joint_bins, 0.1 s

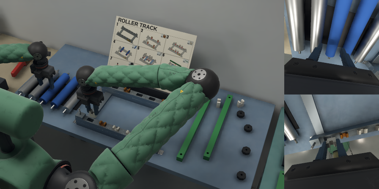R joints 111 27 -106 127 -79 75 -84, 542 27 117, 1 -1 -100, 0 -100 1, 29. L joints 97 69 -97 124 -88 88 -124, 622 346 87, 0 0 -100, 1 -100 0, 57. Torso joints 592. Base. Camera -390 -682 1322, 65 32 -69, 43 -90 -1

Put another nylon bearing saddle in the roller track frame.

126 127 127 128 125 127 129 44 128 128 128 128 128 128 128 132 127 128 128 128
